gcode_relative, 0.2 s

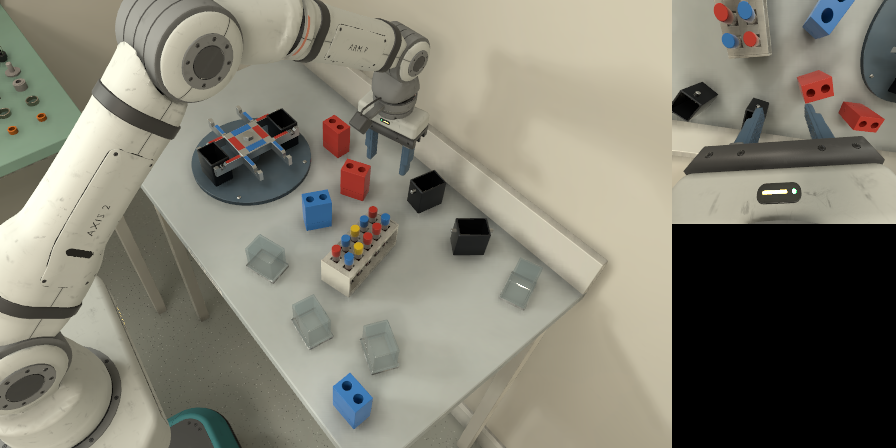R 685 114 113, 1 1 -100, -37 93 0, 58. Base. Camera 230 -432 818, 33 52 -79, 85 -53 1

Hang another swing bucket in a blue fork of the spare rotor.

G91 G1 X17.9 Y-50.3 Z0.3 A0.2 B0.1 C-15.4 S58.2
